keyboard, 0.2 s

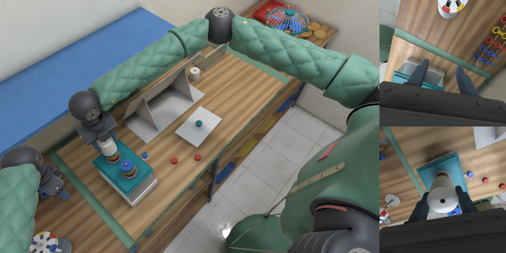R -297 756 447, 0 100 0, 76 0 65, 53. L -418 769 276, 0 100 0, -88 0 48, 57. Base. Camera 1021, 0 82 57, 100 0 0

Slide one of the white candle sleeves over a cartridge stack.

R> f15 x11
